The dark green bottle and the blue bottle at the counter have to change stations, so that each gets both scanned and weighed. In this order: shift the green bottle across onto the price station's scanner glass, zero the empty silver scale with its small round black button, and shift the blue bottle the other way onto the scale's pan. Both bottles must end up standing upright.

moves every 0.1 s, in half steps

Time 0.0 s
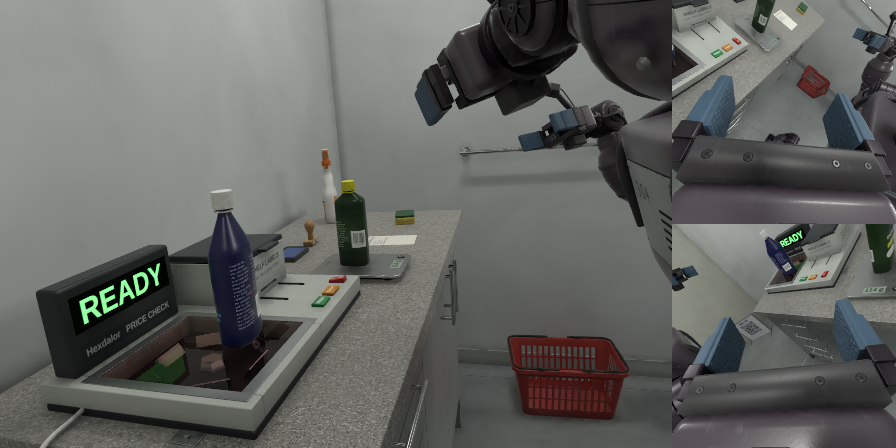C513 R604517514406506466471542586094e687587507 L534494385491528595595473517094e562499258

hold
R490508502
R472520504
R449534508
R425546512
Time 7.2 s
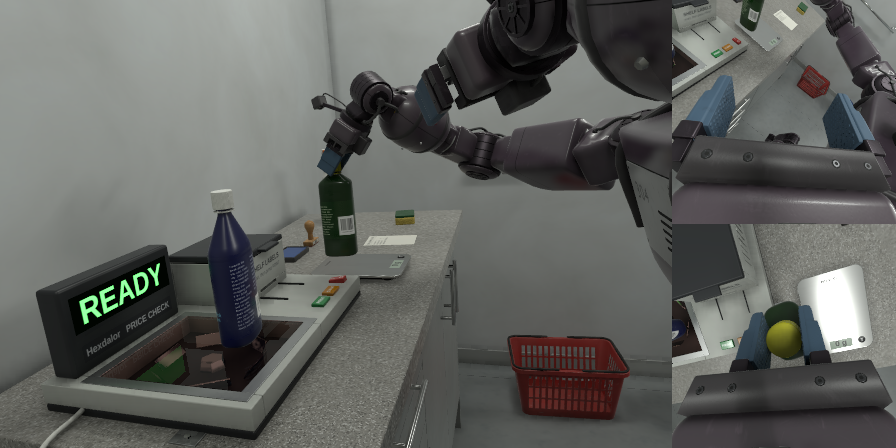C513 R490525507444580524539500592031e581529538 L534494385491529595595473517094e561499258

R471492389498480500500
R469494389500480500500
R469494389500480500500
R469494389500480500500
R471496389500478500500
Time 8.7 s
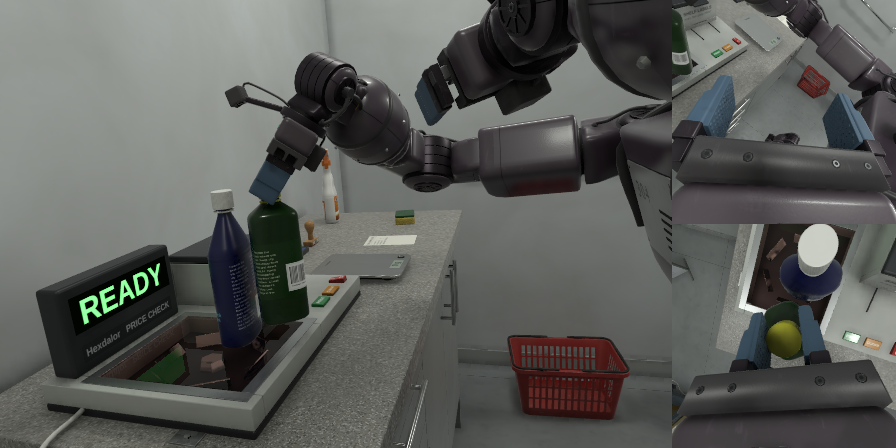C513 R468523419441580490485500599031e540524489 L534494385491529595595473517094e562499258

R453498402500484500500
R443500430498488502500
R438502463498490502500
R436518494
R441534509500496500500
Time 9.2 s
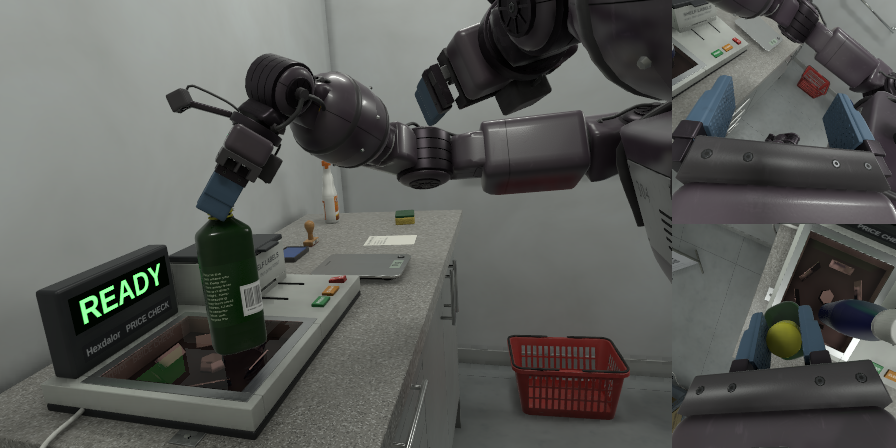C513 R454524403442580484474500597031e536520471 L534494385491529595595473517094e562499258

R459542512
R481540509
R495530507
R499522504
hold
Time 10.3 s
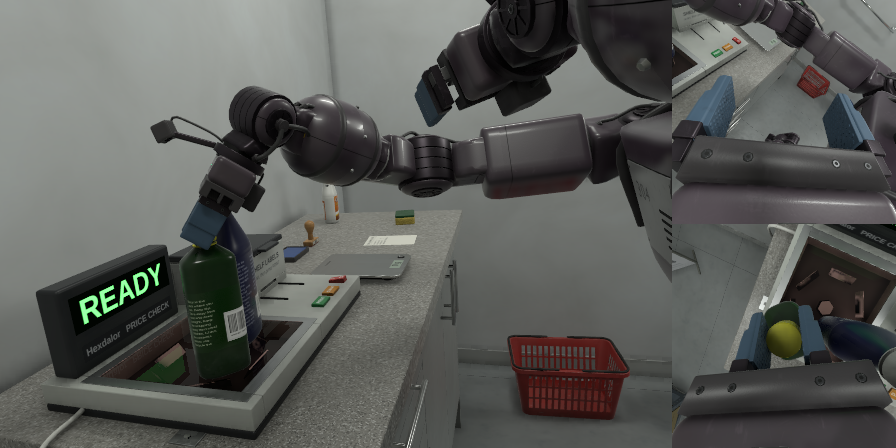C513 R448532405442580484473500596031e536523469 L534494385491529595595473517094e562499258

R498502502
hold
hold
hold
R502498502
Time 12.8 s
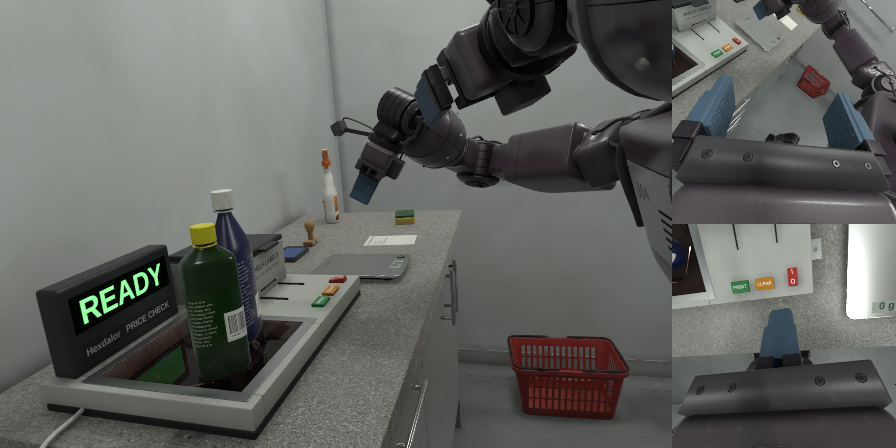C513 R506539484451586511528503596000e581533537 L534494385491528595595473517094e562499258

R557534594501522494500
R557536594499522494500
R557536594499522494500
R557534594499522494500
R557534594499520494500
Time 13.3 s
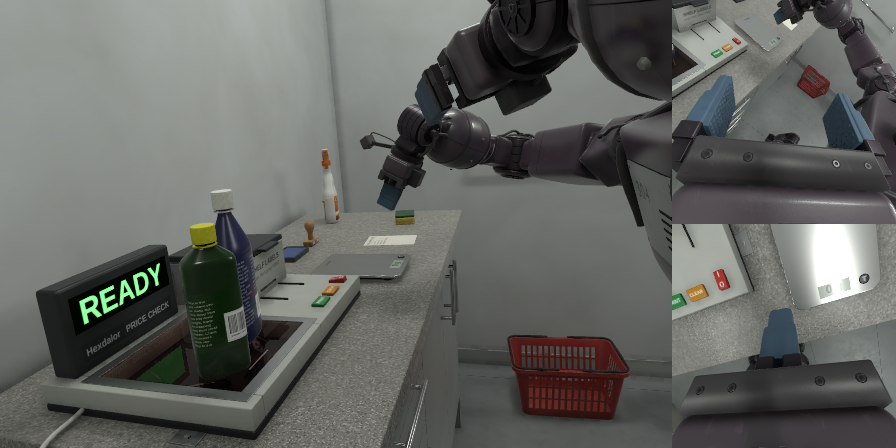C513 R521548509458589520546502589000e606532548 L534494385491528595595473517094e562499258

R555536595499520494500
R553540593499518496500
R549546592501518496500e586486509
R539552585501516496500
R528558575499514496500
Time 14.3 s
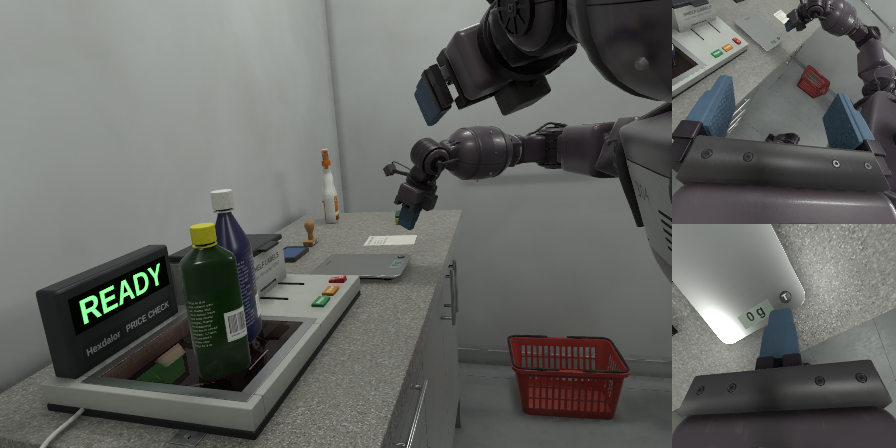C513 R533567539467591526563500578000e632529552 L534494385491528595595473517094e562499258

hold
R500502500
R493514505
R486528512
R477546520
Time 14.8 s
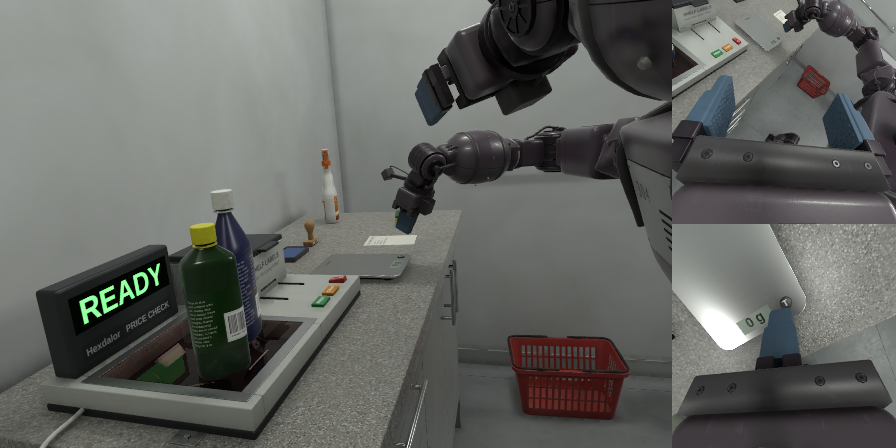C513 R531571540467591526563500578000e631531552 L534494385491528595595473517094e562499258

R473560522
R476560518
R486550512
R495536505
R498526502
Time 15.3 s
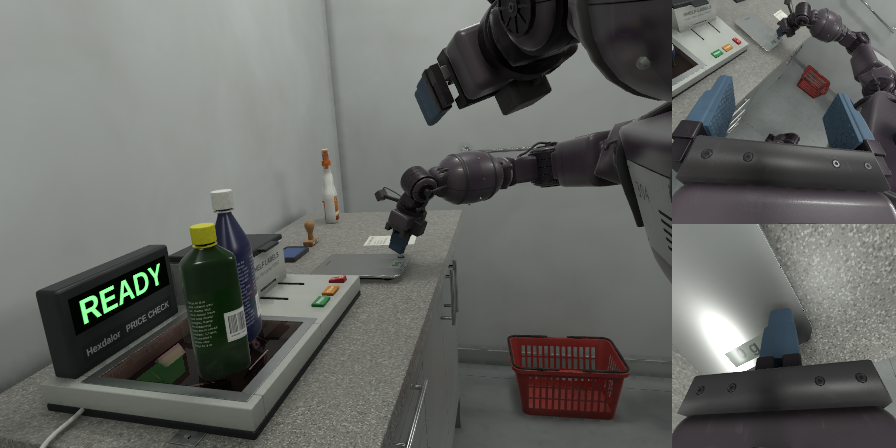C513 R527584543467591526562500578000e628540551 L534494385491528595595473517094e562499258

R500520500
R500516500
R500512500
hold
hold
hold
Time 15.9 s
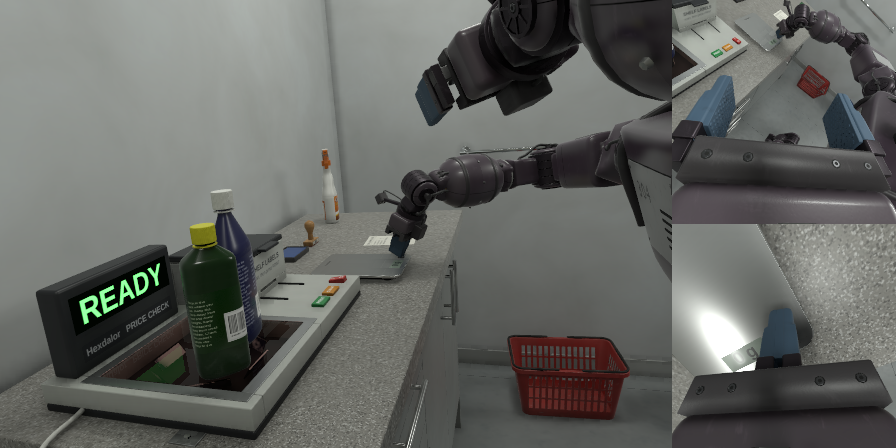C513 R527585544467591526562500578000e628541551 L534494384491528595595473517094e562499258

R503494491
R505472481
R500444464
R492424447500500500540
R479422432500496500540
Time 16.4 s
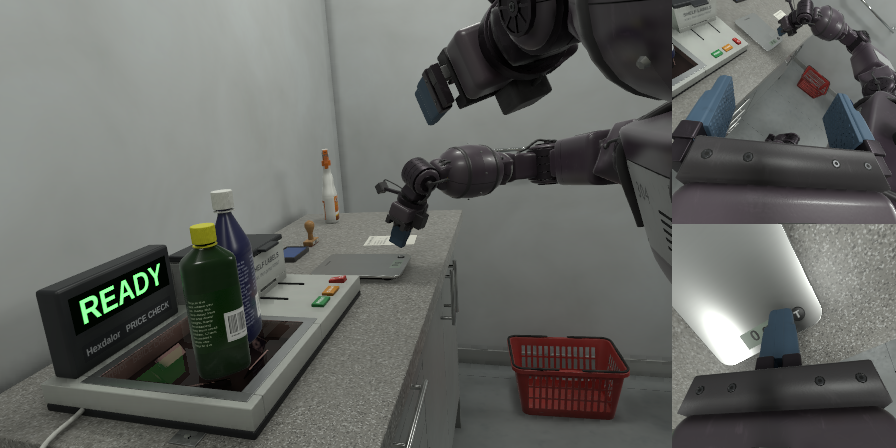C513 R527575537467591526562500578000e626538551 L534494384491528595595473517094e562499258

R466428426500490500540
R456436422500486502540
R451440420500484502540
R449444419500484502540
R445446419500482502540
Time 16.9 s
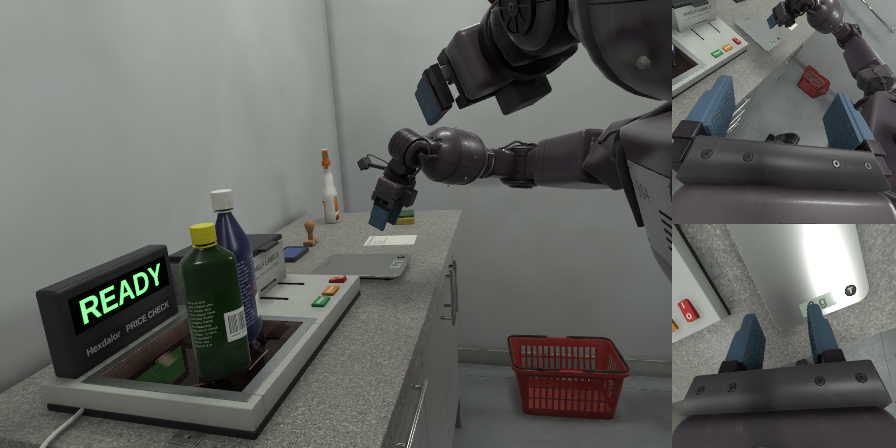C513 R516558516463590523553501585053e607539548 L534494385491528595595473517094e562499258

R445448419500480502540
R445446419500480502526
R447446417500480502500
R445446417500480502500
R445446419499478504500
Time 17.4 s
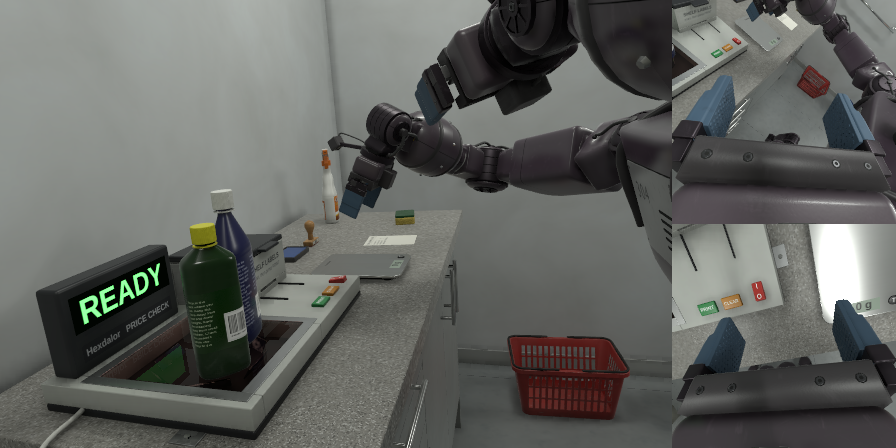C513 R502544494458589516537500593094e584537539 L534494385491528595595473517094e562499258

R445446419499478504500e429452462
R447446419500478502500e433446460
R447442417500478502500e430456452
R445446417499478504500
R443448420499478504500
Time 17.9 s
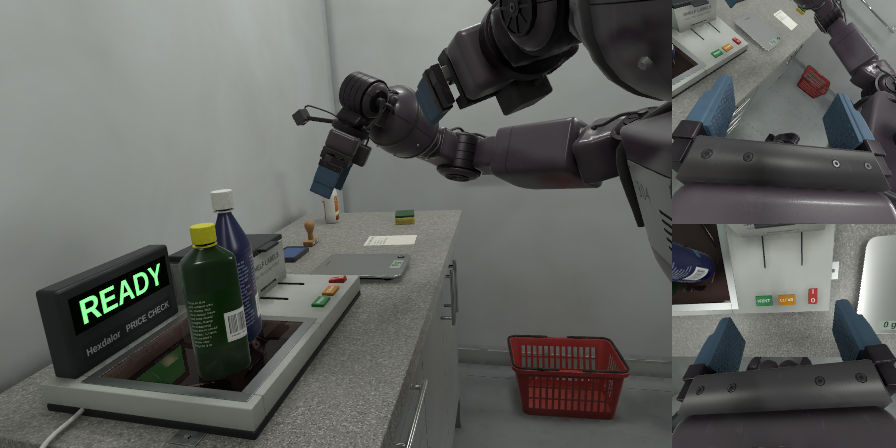C513 R489529473453588507517501598094e565526527 L534494385491529595595473517094e561499258

R445444419501478504500
R449444417501480504500
R447446417500482502500
R445448419500482502500
R443450418501482504500
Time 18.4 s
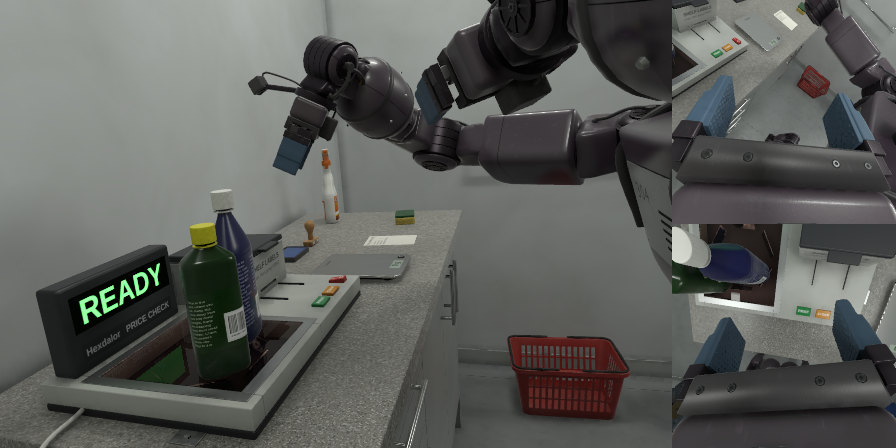C513 R475515451451587499499500600094e550516508 L534494385491529595595473517094e561499258

R441456418499482504500
R437472423498486502500
R437490433500488502500
R451508455500492502500
R468516479500494502500
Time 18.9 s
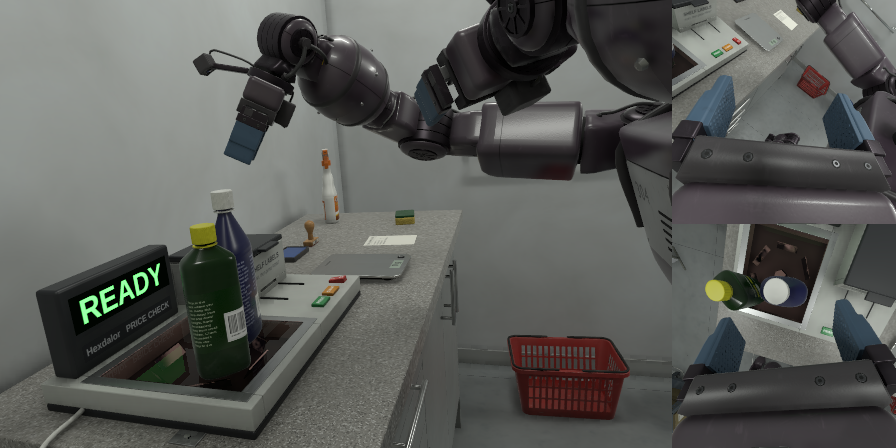C513 R460509432450587494487500599094e541509489 L534494384491528595595473517094e561499258

R485514496
hold
hold
R500500500
R498504500500500500470
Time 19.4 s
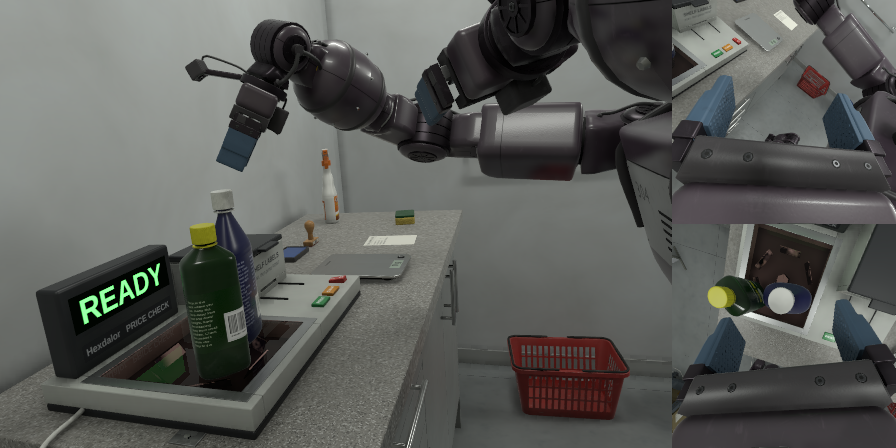C513 R458511431450586493486500599094e540509487 L534494385491528595595473517094e562499258

R492516499
R485530496
R479546493
R474554492
R477550493
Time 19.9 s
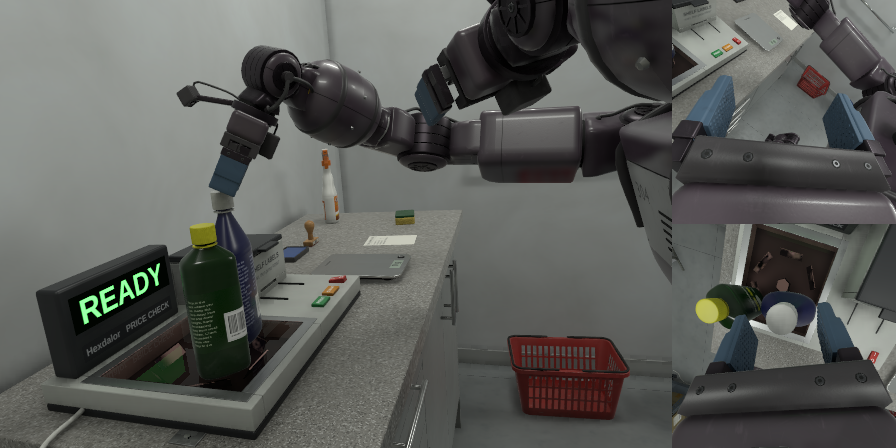C513 R453521430450586493486500599064e539514485 L534494385491529595595473517094e561499258

R481536495
R487524496
R491518497
R496512499
hold
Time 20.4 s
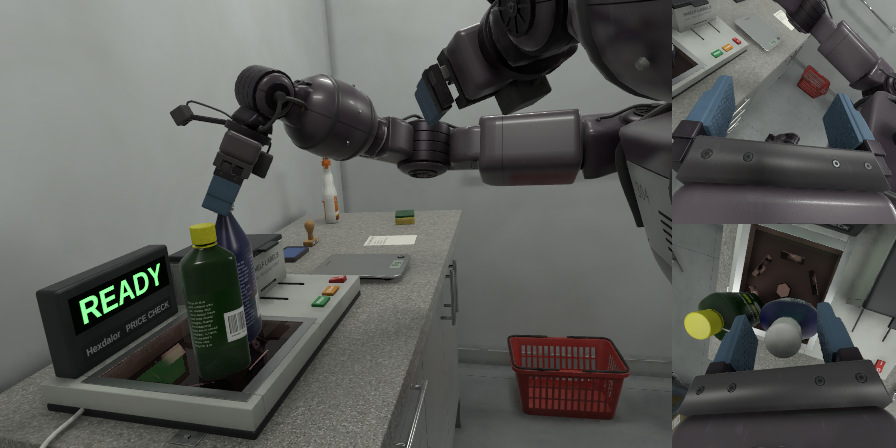C513 R451526429450586493486500599064e539517484 L534494385491528595595473517094e561499258

hold
R500500500500500500461
hold
hold
hold
hold
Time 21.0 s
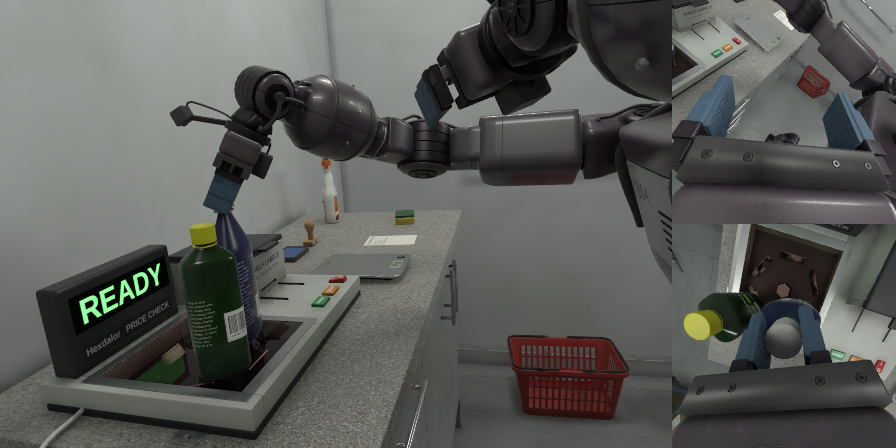C513 R451526429450586493486500599031e538517483 L534494385491528595595473517094e561499258

hold
R500496500
R500486500
R500472500
R500456500
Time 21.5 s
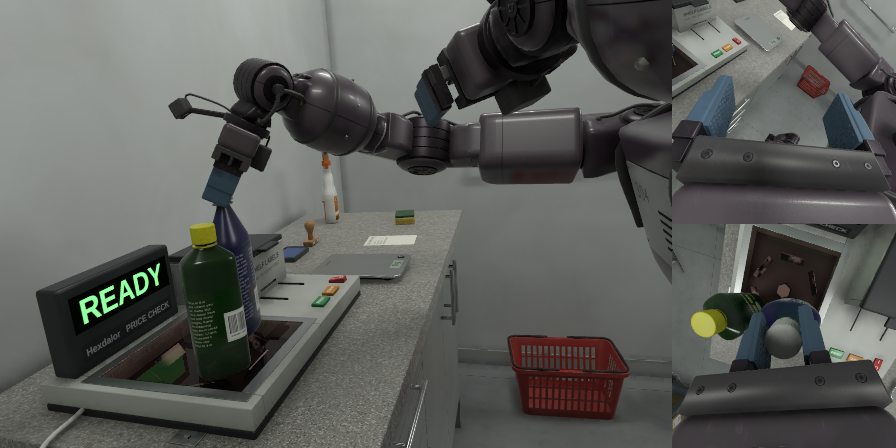C513 R450523429450586493486500599031e538515483 L534494385491528595595473517094e561499258

R500446500
R500452498
R500468500
R500484500
hold
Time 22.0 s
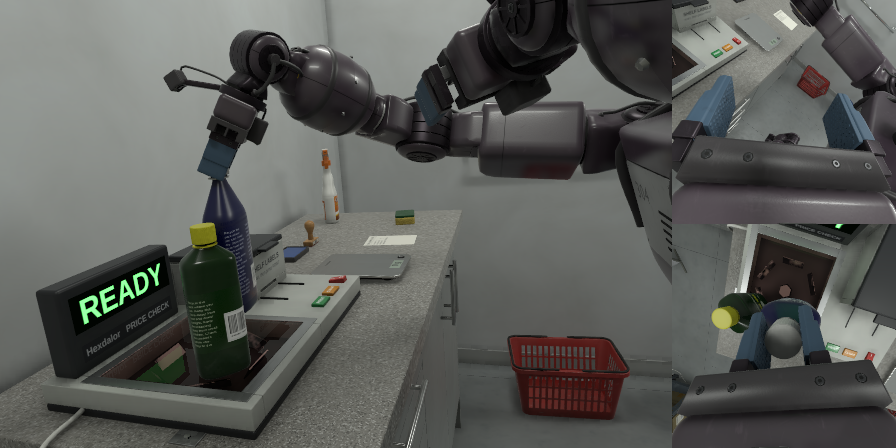C513 R450514429450586493486500599031e538509481 L534494385491529595595473517094e561499258

hold
hold
R509500517498502500500
R518500540500506500500e512516539
R531500570500510500500
R540500587500512500500
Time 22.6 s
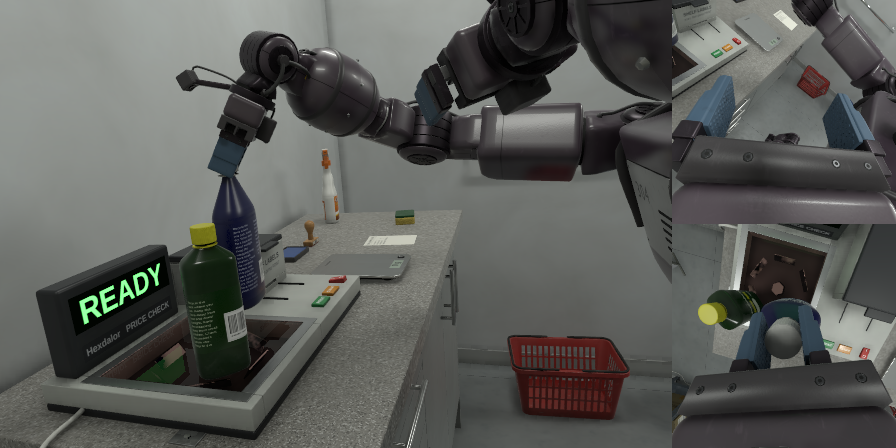C513 R454514437449586495490500599031e540511488 L534494385491528595595473517094e562499258

R546500598500514500500
R546500602500516500500
R546500604500520500500
R548500604500520498500
R548500602500520498500
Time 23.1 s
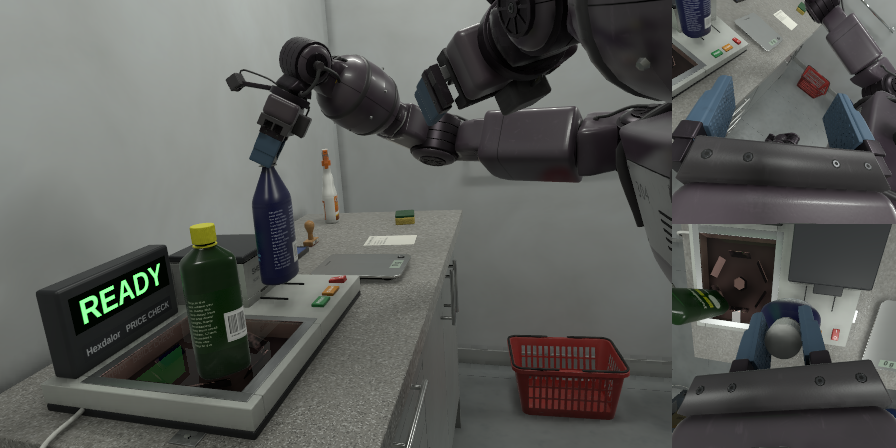C513 R465514463449586502505500600031e551514510 L534494385491528595595473517094e562499258

R548502602502522498500
R548504604502522500500
R546504604500522500500e556514560
R546508604500522500500
R546510602500522500500
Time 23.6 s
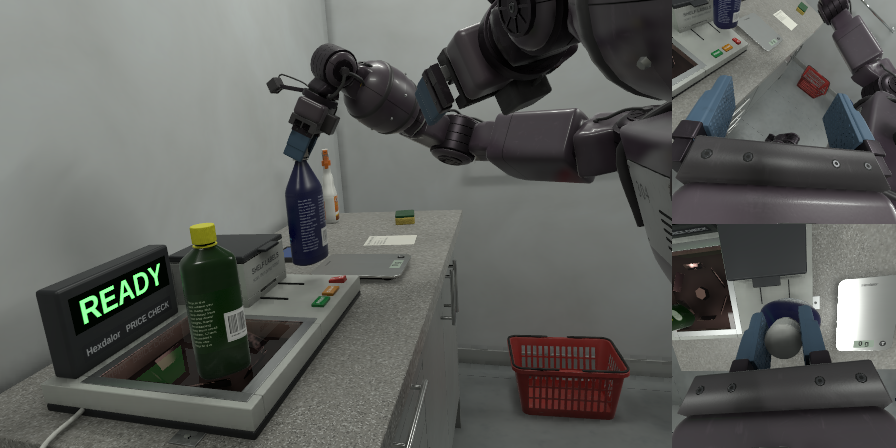C513 R477515491450586512524500597031e565517527 L534494385491528595595473517094e562499258

R548512600500522500500
R548512600500520498500
R548514600502520498500
R548516602502518500500
R548520600500518500500
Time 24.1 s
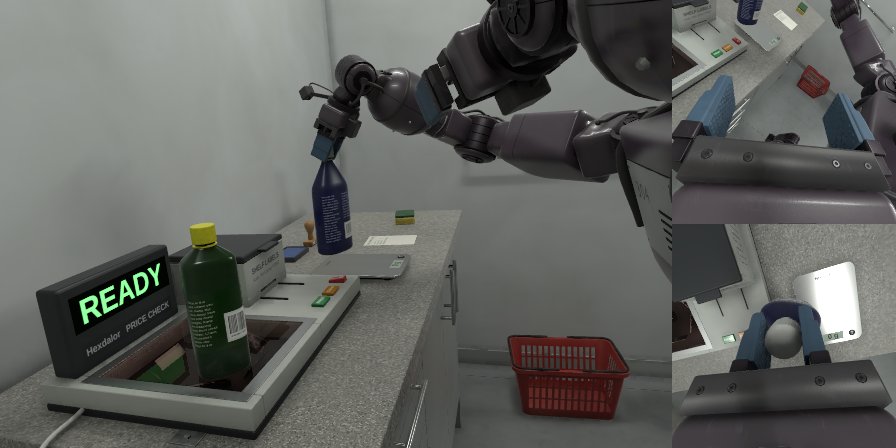C513 R489519517454586521542500591031e583519539 L534494385491528595595473517094e562499258

R545526596500516500500
R537540583500512500500
R530554564500508500500
R518552538
R509540517502502500500
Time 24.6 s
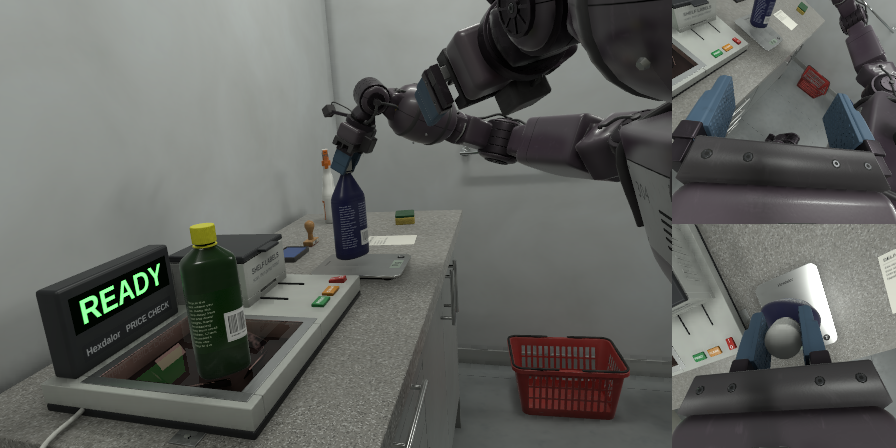C513 R498530537456586525550501587031e597522546 L534494385491529595595473517094e562499258

R503528506
R500522502
R500514502
hold
R500504498
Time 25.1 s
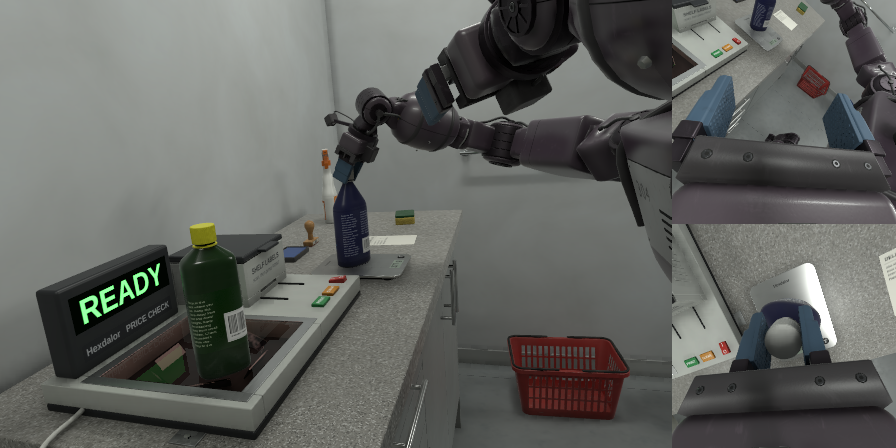C513 R499534538456586526551500586031e599524547 L534494384491528595595473517094e562499258

hold
R500504500498500498525
hold
R498502500500500500533
hold
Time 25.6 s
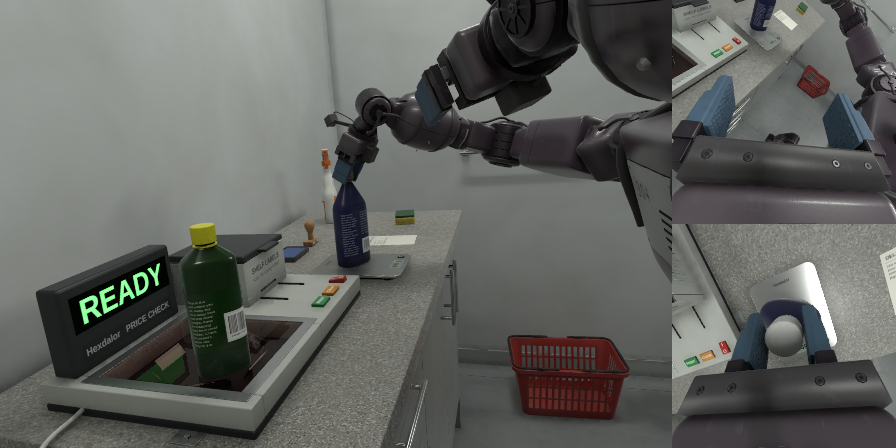C513 R498535538456586526551500586044e599524547 L534494385491529595595473517094e562499258

R500498498
hold
R502496498500500500530
R507484495
R517468489
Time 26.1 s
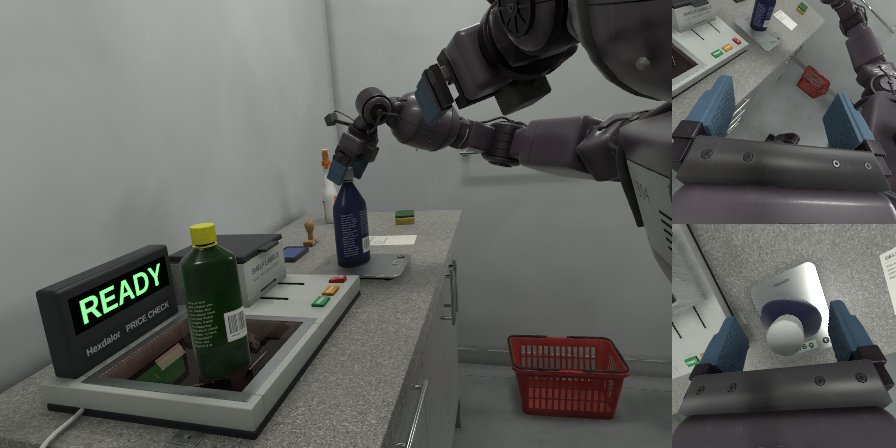C513 R499533537456586526551500586092e599523547 L534494385491529595595473517094e562499258

R533448481
R548438470
R563442462
R572452455
R576466454
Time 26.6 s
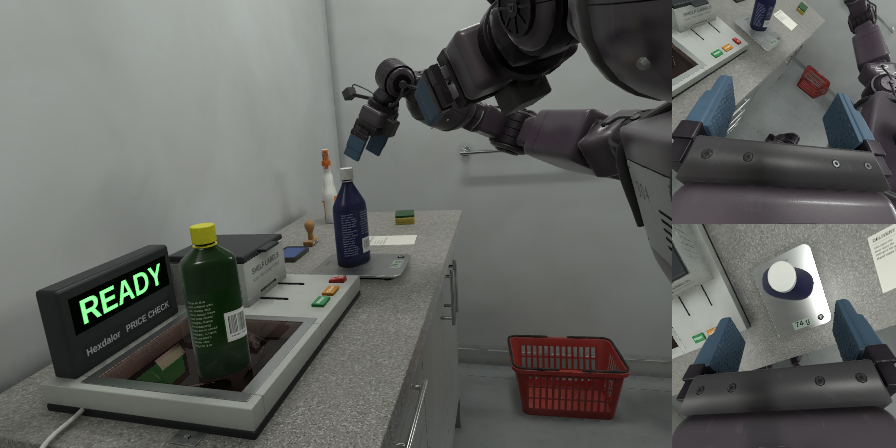C513 R512519529456586526551500586094e606516549 L534494385491528595595473517094e562499258

R570478457
R554488467
R535494478
R517498489
hold
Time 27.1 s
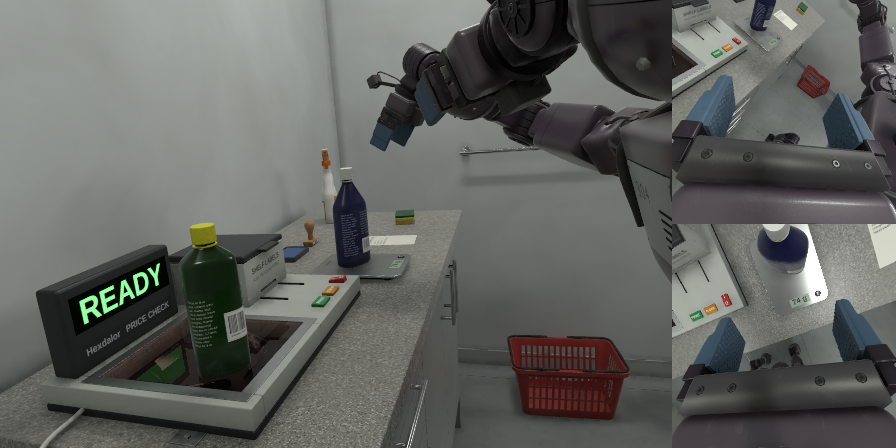C513 R525516522456586526551500586094e614512550 L534494385491528595595473517094e562499258

R500502500
hold
hold
R500500500
hold
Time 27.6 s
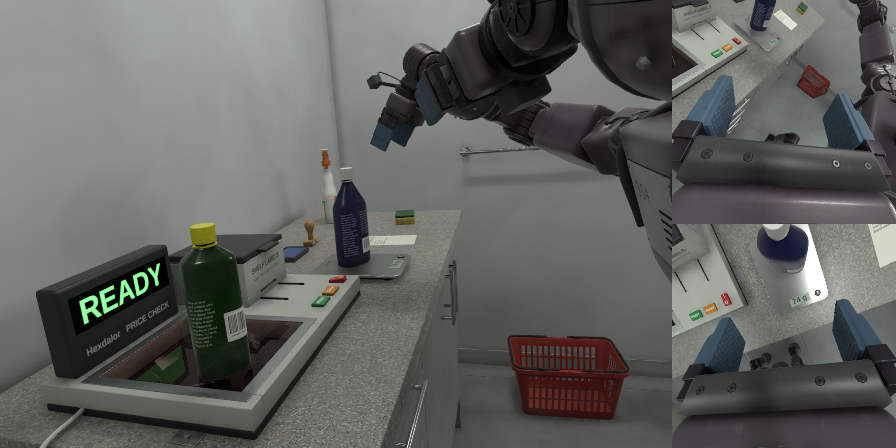C513 R525516522456586526551500586094e614512550 L534494385491528595595473517094e562499258

hold
hold
hold
hold
hold
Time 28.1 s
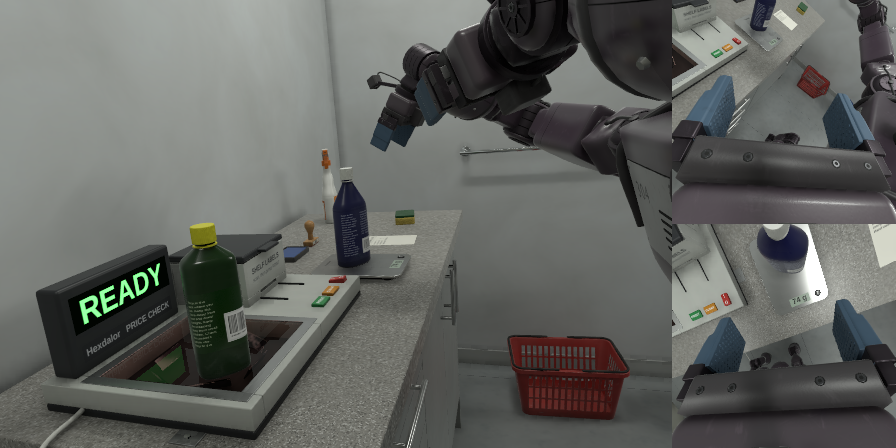C513 R525516522456586526551500586094e614512550 L534494385491528595595473517094e562499258

done
